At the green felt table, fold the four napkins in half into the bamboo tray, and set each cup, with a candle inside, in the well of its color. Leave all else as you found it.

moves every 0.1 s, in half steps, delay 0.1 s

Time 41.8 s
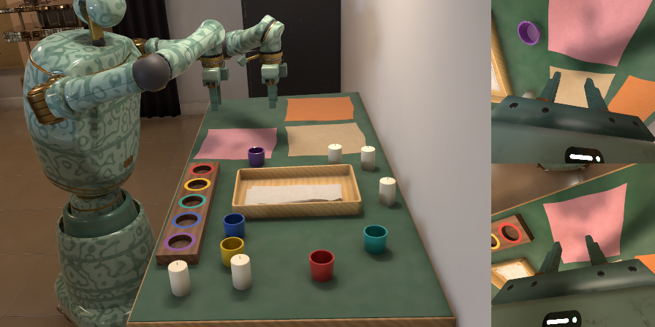C526 R467631622500600499512501599046e434582558 L511631617500600500512500599046e473597676

R493516507 L493516507
R488528516 L488528514
R485540520500502500494 L481540521500502500493
R481552527 L477552527
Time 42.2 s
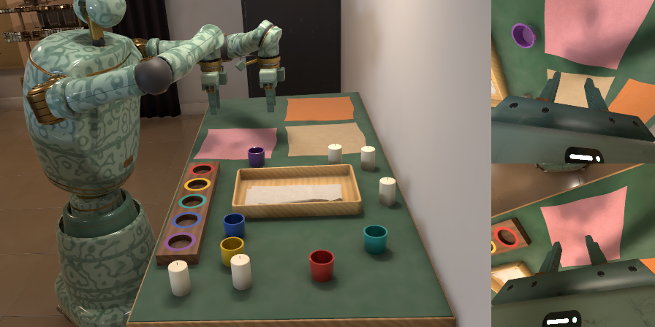C526 R466636625500600499512501599046e435585559 L509636619500600500512500599046e474599679

R478560529500502500491 L474560528500502502491
R480562529 L474562528
R481558527 L477560525
R485554520 L482554519500502500500
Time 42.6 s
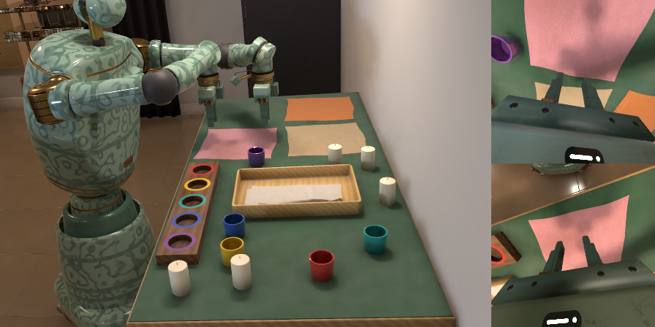C526 R461649631500600499513501599036e437593562 L504649625500600500513500599036e474609689

R490550514 L487548512
R493540507 L493540505
R496532503 L498532502
R498522500 L498520500
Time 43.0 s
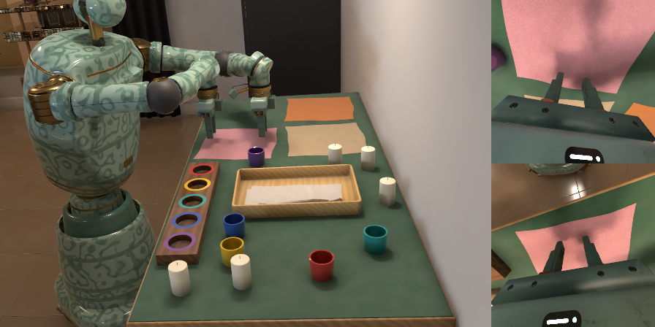C526 R460659633500600499513501599036e438600564 L502660628500600501514500599036e473617693

R500512500 L498512500
hold
R498500500
hold
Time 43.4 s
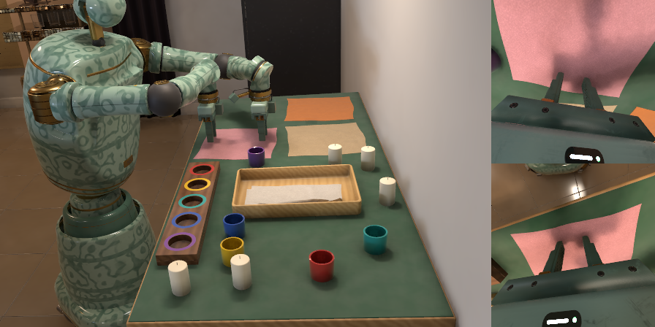C526 R460662633500600499513501599036e438602564 L502662628500600501514499599036e473619693

hold
R500502500500502500500 L500502500
R500504500 L500504500
R498508500 L498508498
R498512500 L498512498
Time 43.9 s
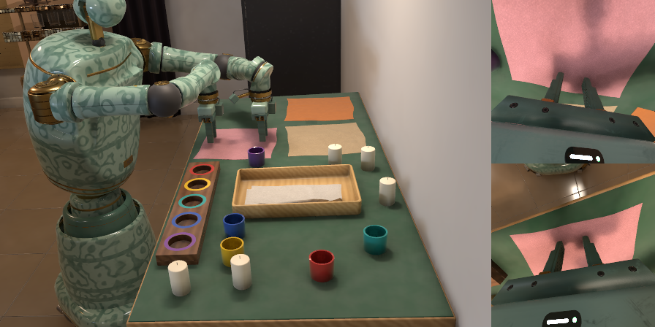C526 R460663633500600499514501599036e438603564 L502663628500600501514499599036e473619693

R498512502 L498514500498500500500
R498512502 L500512500
R498510502 L500508500
R500506500 L498506498
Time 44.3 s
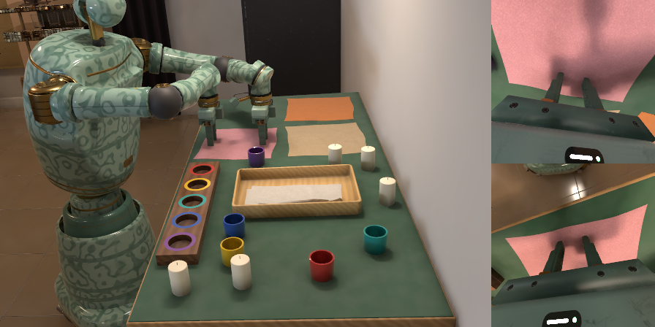C526 R460665634500600500514501599035e438604565 L502666628499600500514500599036e472621693

hold
L498504500500500500497
L500504500500500500490
L500504500500500500490
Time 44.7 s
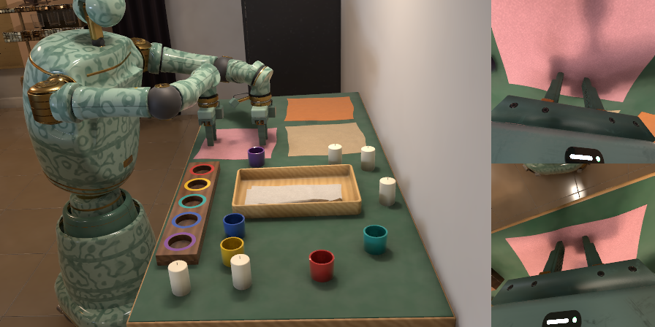C526 R460665634500600500514500599036e438605565 L502666628500600500514500599027e472622693

L500504500500500500509
hold
hold
hold
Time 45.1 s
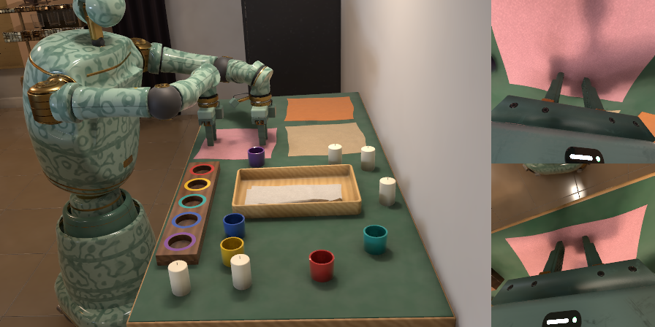C526 R460665634500600500514500599036e438605565 L502666628500600500514500599036e472622693

R500506500500500500495 L500504500500500500495
hold
hold
hold
R500506500500500500494 L500504500500500500495
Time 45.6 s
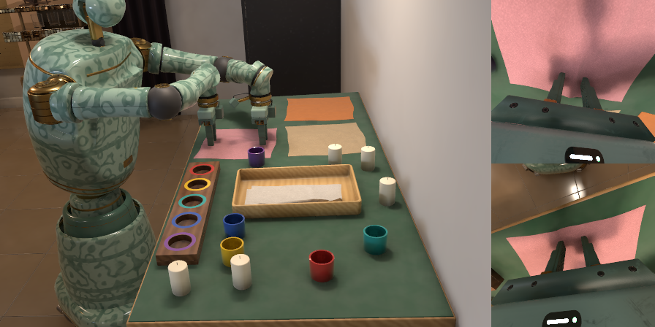C526 R460665634500600500514500599031e438605565 L502666628500600500514500599031e472622693

hold
hold
hold
R500506500500500502496 L500504502500500500495
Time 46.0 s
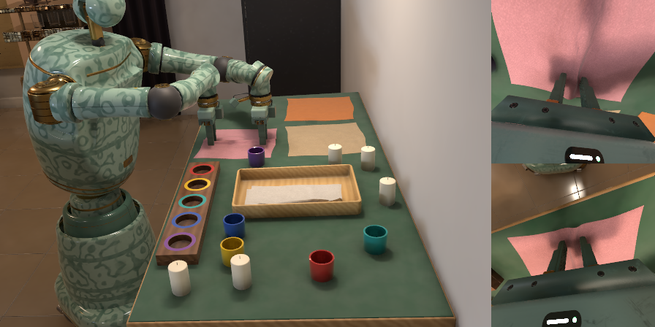C526 R460665634501600500514500599026e438605565 L502666627500600500514500599027e472622693

hold
hold
hold
R500506498500500500494 L500504500500500500495
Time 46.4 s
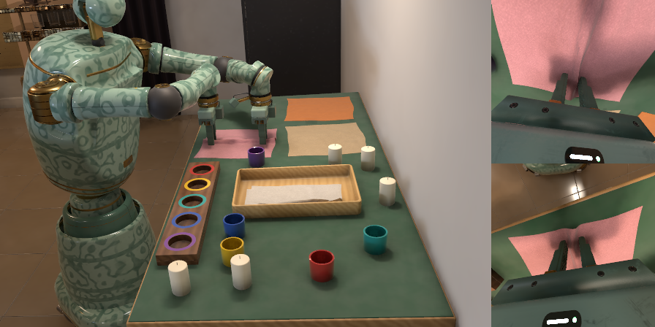C526 R460665634500600500514500599023e438605565 L502666628500600500514500599022e472622693

hold
hold
hold
R500506500500500500494 L498502500500500500494
hold
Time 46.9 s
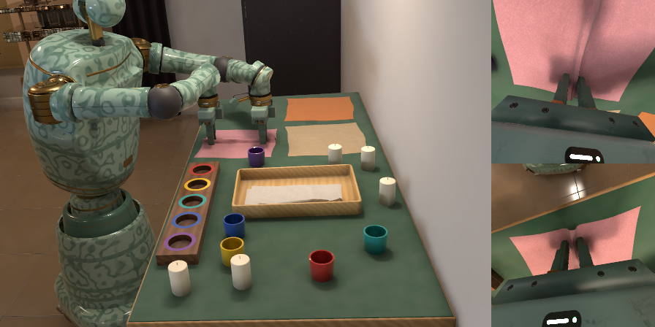C526 R460665634500600500514500599012e438605564 L502666628500600500514500599012e472622693

hold
hold
R500504500500500500496 L500502500500500502497
L500502500500500502504
L500502500500500500508
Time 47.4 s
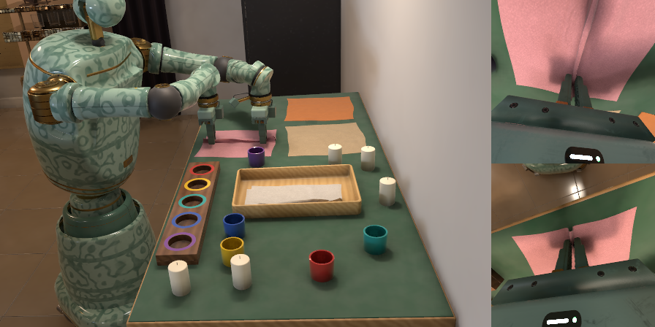C526 R460665634500600500514500599007e438605565 L502666627499600500514500599008e472622693

hold
R500504500500500500495 L500502502500500500490
hold
hold
hold
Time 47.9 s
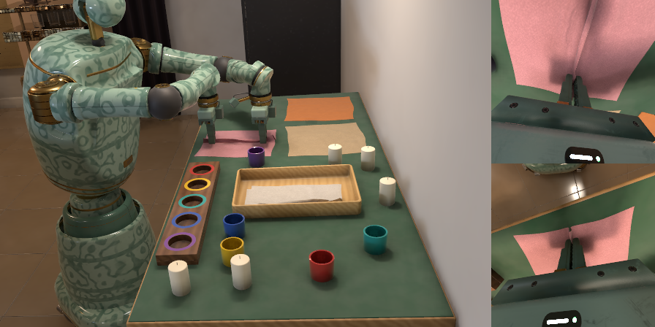C526 R460665634501600500514500599002e438605565 L502666628500600500514500599006e472622693

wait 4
R498502500 L500500500
R498496500 L500494500
R500488500 L500486500
R500480500 L498478502
R498472500 L498472502
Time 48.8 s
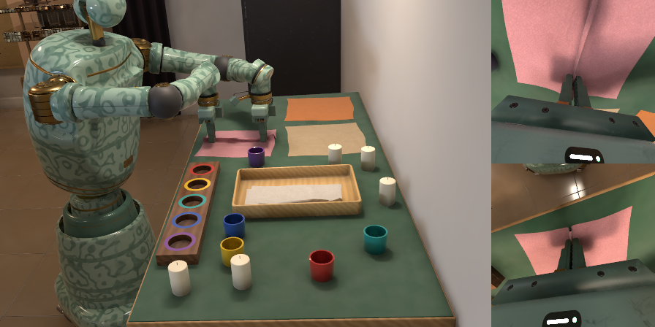C526 R460664634500600500514500599002e438604564 L502664628500600500514500599006e473621693

R498466500 L498468500
R498464498 L498464500
R498462498 L500462500
R498462500 L500460500
